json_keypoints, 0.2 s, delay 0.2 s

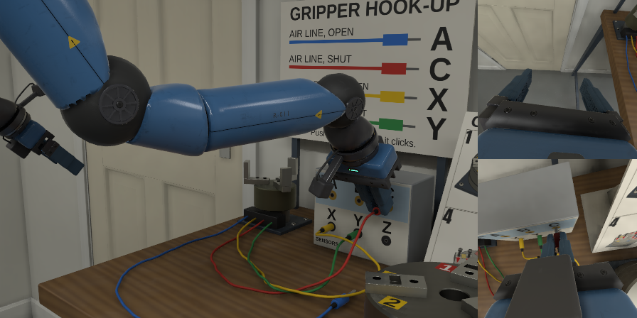R 688 -417 968, 61 -4 -79, -7 -100 0, 12. L 516 212 988, 73 -8 -68, -18 -98 -8, 94. Base. Camera -96 -754 1209, 76 62 -20, 63 -78 -1
{"right": {"points": [614.5, -411.2, 1062.9, 688.8, -400.5, 967.9, 686.5, -432.5, 967.9]}, "left": {"points": [428.4, 221.6, 1068.7, 505.7, 155.9, 983.1, 526.7, 267.6, 992.2]}, "base": [0.0, 0.0, 0.000]}

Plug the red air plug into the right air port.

{"right": {"points": [628.2, -412.0, 1063.0, 702.6, -407.7, 968.5, 701.1, -427.8, 968.5]}, "left": {"points": [429.6, 221.4, 1068.2, 506.9, 155.7, 982.4, 527.9, 267.3, 991.5]}}
